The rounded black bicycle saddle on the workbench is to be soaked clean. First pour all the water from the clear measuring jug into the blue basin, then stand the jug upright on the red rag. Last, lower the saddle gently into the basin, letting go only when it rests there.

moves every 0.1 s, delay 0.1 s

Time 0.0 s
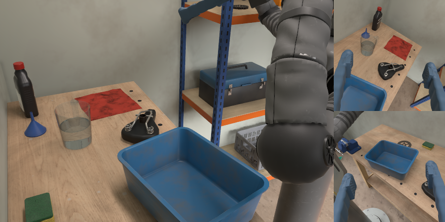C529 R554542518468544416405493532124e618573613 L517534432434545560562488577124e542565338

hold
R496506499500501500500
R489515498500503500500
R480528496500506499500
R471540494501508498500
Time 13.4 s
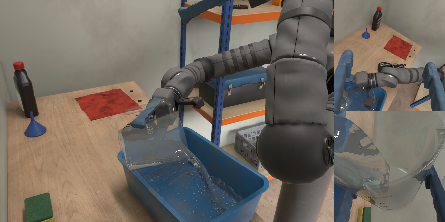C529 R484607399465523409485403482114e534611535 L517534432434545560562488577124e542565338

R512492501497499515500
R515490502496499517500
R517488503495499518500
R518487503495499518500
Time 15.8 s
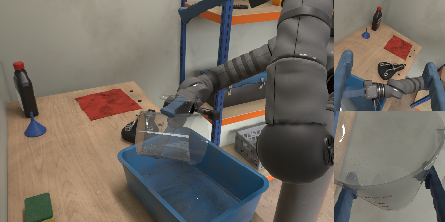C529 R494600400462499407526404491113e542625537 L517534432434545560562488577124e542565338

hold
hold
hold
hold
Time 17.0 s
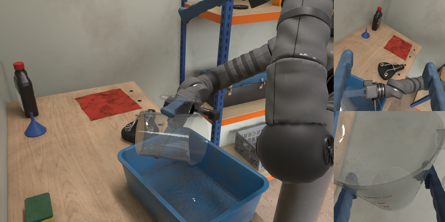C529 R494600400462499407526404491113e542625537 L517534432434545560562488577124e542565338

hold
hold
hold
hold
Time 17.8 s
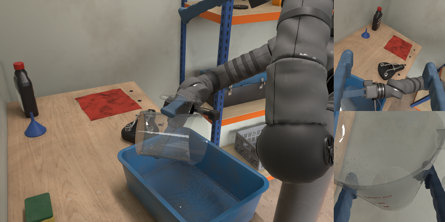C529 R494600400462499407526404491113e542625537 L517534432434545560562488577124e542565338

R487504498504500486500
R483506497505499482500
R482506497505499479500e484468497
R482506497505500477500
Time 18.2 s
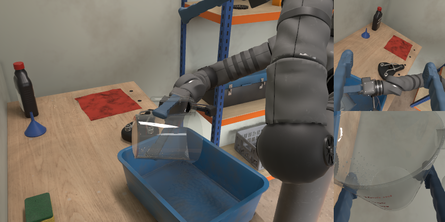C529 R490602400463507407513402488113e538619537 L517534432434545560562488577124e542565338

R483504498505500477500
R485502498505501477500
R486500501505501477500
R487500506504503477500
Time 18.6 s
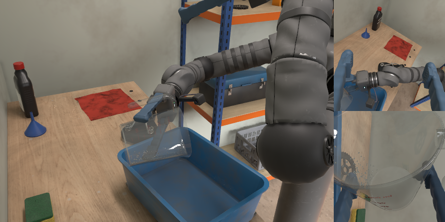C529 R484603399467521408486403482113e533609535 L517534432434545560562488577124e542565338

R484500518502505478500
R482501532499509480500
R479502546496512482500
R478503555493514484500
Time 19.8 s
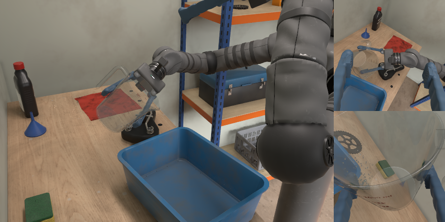C529 R464607444447530420433428517113e545613563 L517534432434545560562488577124e542565338

R478509566492517489500
R478510566492518489500
R478511565492518489500
R478512565492518489500
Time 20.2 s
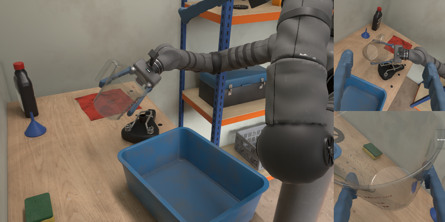C529 R457609467436530429430440538113e553617572 L517534432434545560562488577124e542565338

R478513565492517489500
R478514566492517489500
R479515565492517489500
R479516565492517489500
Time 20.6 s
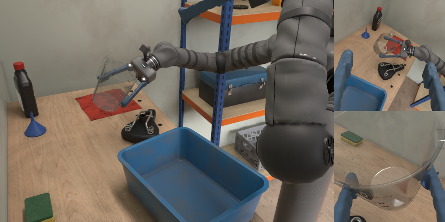C529 R449614492426533442433456560113e560619579 L517534432434545560562488577124e542565338

R479516565492518489500
R479517565492518489500
R480518565493518489500
R480518565492518489500
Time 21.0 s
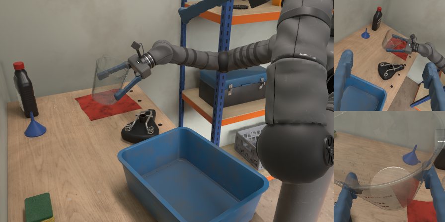C529 R442619512420537452441469575113e564619583 L517534432434545560562488577124e542565338

R480518564492517489500
R480519564492517489500
R480520564493517490500
R481523563493517490500
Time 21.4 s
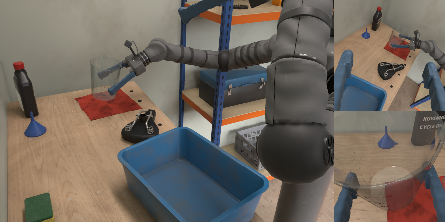C529 R435627537417545467456486589113e565618585 L517534432434545560562488577124e542565338

R483530557494515491500
R486536547495513492500
R491538530497508495500
R495535514
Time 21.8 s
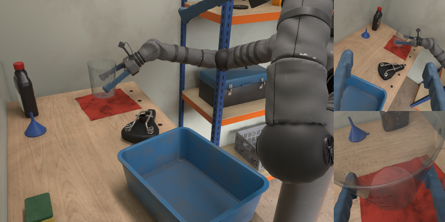C529 R429636557418552477472498596113e564617584 L517534432434545560562488577124e542565338

R499528504
R500521500500501500500
R500517500
R500514499
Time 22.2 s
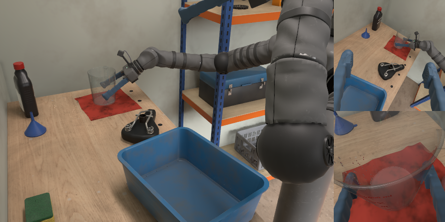C529 R428647561418554480476500597113e564620582 L517534432434545560562488577124e542565338

R500510499
hold
hold
hold
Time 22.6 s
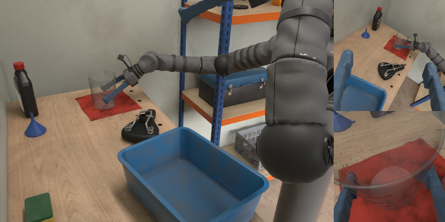C529 R428650561418554480476500597113e564622581 L517534432434545560562488577124e542565338

hold
hold
hold
hold
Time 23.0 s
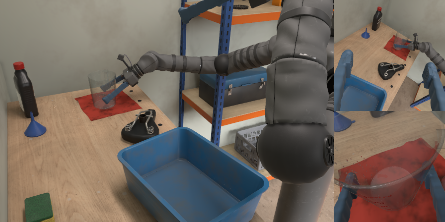C529 R428651561418554480476500597113e564622581 L517534432434545560562488577124e542565338

hold
R500501500500500500510
hold
hold
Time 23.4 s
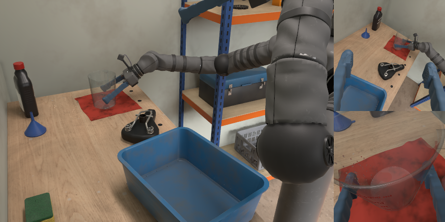C529 R428651561418554480476500597113e564622581 L517534432434545560562488577124e542565338

hold
R500500500
R506496502 L496506504499502500500
R515490504 L490513510497506500500
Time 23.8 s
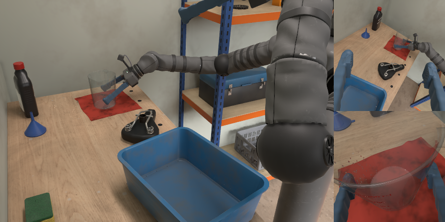C529 R428651561418554480476500597123e564622581 L517534432434545560562488577124e542565338

R524483507 L482525519494511499500
R531479508 L476535526491515498500
R533475508 L471541530490518498500
R533471508 L469544533490519499500
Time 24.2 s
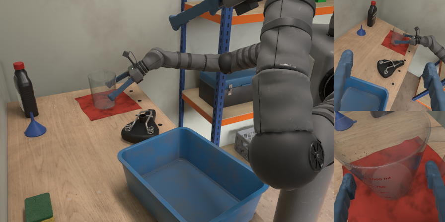C529 R435646563418554480476500597123e570621587 L512541438441549564570492571124e539570340

R529464507 L468545533490520499500
R524455506 L468547533489520499500
R519448505 L469547533489520498500
R515445504 L469547532489520499500
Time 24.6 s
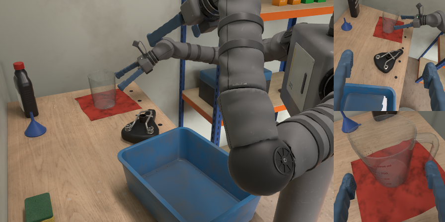C529 R444637565418554480477500597123e579616595 L502554448456558569583498555124e533578346

R511452503 L470547532489520499500e481513530
R507464502 L470548532489519499500
R504478501 L470549533489519498500
L470550533489519499500
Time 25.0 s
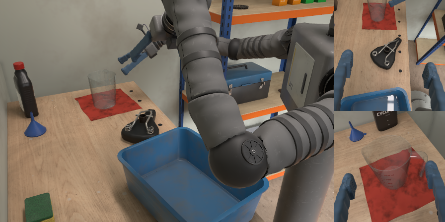C529 R449619566418554480476500597123e580608599 L492570459474568569594502533124e527582356

L471550532489520499500
L472550532489520499500
L473551531490519499500
R500500500 L475552530490518499500
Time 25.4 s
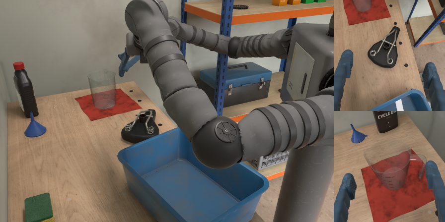C529 R450615566418554480476500597123e580607599 L481588471492577563600503509124e521582370

L479556526491516500500
L485559523492514500500
L492560520494510500500e495518531
L499560518495507500500e498525524
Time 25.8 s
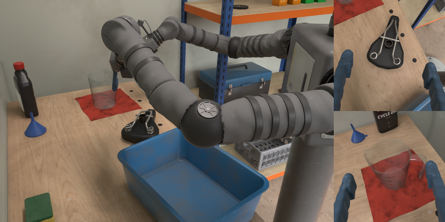C529 R450615566418554480476500597123e580607599 L473609482508584553599501484124e517582385

L503556520
L505551522499502501500
L505542521
L504532517
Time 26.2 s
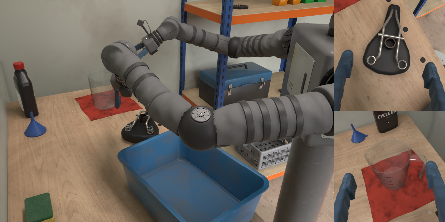C529 R450615566418554480476500597123e580607599 L473629489512586549598499478124e516591393

L502520511
L501510506
hold
hold
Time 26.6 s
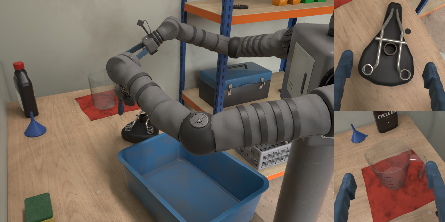C529 R450615566418554480476500597123e580607599 L474637493511586549597500477124e517596396

hold
L501508506500500500468
L502516512
L504523516
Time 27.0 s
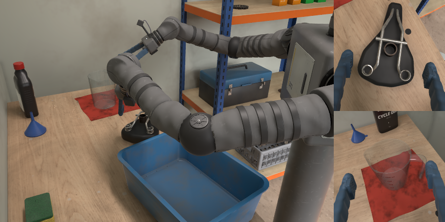C529 R450615566418554480476500597123e580607599 L474638494511586549598500478124e517596396

L504524516
L503523514
L502519512
L502513508
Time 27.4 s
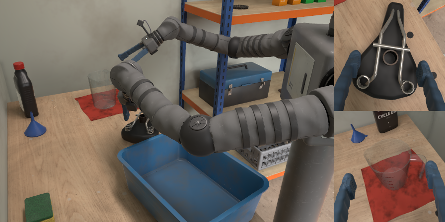C529 R450615566418554480476500597123e580607599 L476646499511586549597500478092e518600401

hold
hold
L500500500500499500460
L500500500500499500460
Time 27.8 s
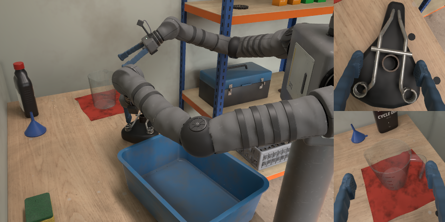C529 R450615566418554480476500597123e580607599 L476649501511586549597500478092e518602402

L500500500500500500460
L500500500500500500460
L500500500500500500460
L500500500500500500460
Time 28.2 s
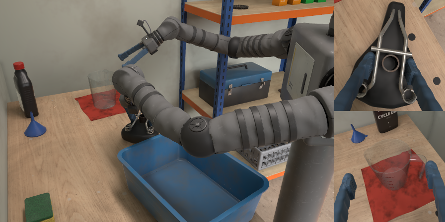C529 R450615566418554480476500597123e580607599 L476649501511586549598500478052e518602402

L500500500500500500460
L500500500500500500460
L500498500500500500490
L500491500500500500490
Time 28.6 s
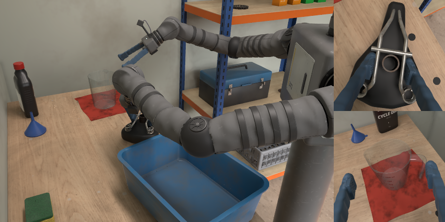C529 R450615566418554480476500597123e580607599 L476649501511586549598500478046e518602402

L500480500500500500490
L500465500
L500453500e495477501
L499446500
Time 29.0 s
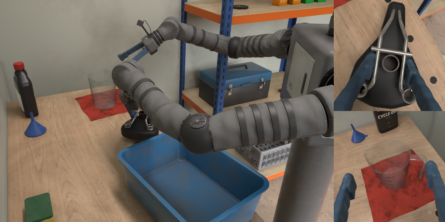C529 R450615566418554480476500597123e580607599 L476646501511587549598500478046e517599402

L500445500
L500454500
L500466500
L500481500
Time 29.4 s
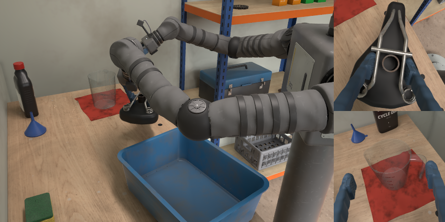C529 R450615566418554480476500597123e580607599 L476628501511587549598500478046e516589403

hold
hold
hold
L505495490500498500500
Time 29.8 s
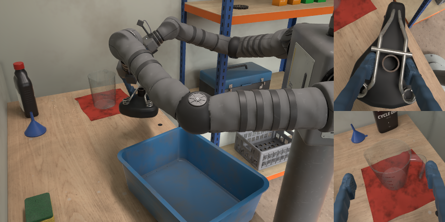C529 R450615566418554480476500597123e580607599 L476622501511587549598500478046e516586403

L511490479500496500500
L517482464500492500500
L522478453500490500500
L526475446500489499500e510503440
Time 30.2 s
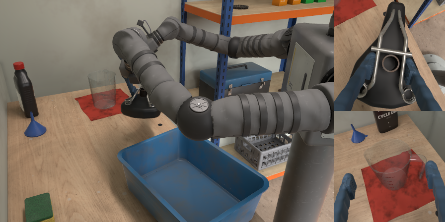C529 R450615566418554480476500597123e580607599 L479619495508587549599501483046e516587395

L528476442500488499500
L528479441500488499500
L528483439500487499500
L527488438500487499500
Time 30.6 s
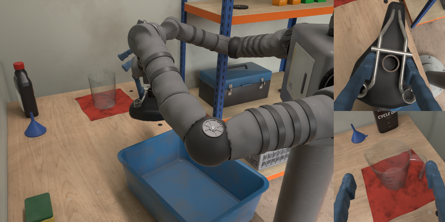C529 R450615566418554480476500597123e580607599 L488611476500586550600501497046e520588374

L526492436500486499500
L526495436500486499500
L526498435500486499500
L526499435499486499500e544504445
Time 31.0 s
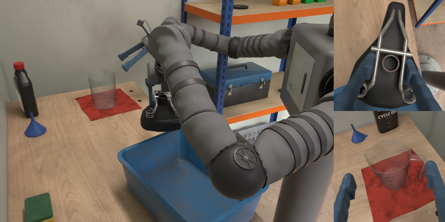C529 R450615566418554480476500597123e580607599 L496608454492586550599501514046e530589352

L526500435499485499500
L526499436500485499500
L526500436500485499500
L525501435500485499500
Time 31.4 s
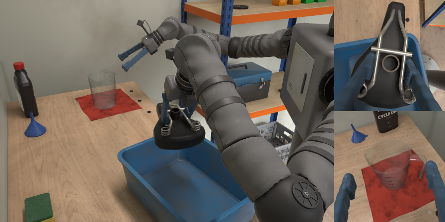C529 R450615566418554480476500597123e580607599 L505608432484586548595501531046e546590333

L524506438499486499500
L520518448499488499500
L516532462499491499500
L509543478
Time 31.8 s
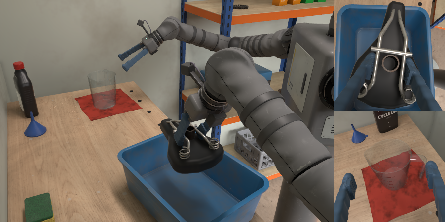C529 R450615566418554480476500597123e580607599 L512609413477586545589500545046e571586317

L505549489
L502552496
L501552499
L501547499
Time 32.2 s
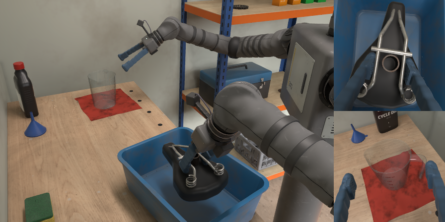C529 R450615566418554480476500597123e580607599 L515627406475587543586500551046e583583313

L500541499
L500530499
L501520500
L501514500
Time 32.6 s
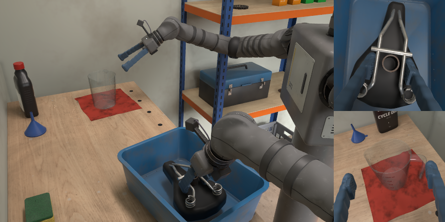C529 R450615566418554480476500597123e580607599 L515641405475587543586500551046e584585312

L501512500
L500512500
L500511500
L500507500
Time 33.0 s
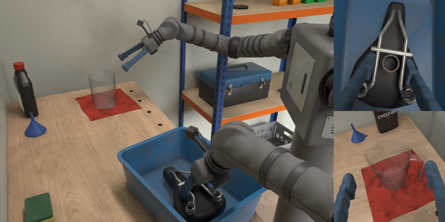C529 R450615566418554480476500597123e580607599 L515647405475587543586500551046e584586313

hold
hold
hold
L500501500500500500540
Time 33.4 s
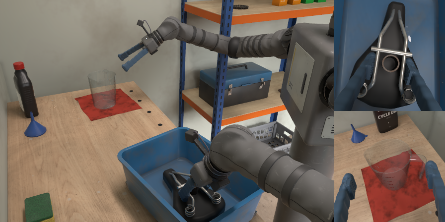C529 R450615566418554480476500597123e580607599 L515648405475587543586500551046e584586313

L500501500500500500540
L500501500500500500540
L501501500500500500540
L500501500500500500540
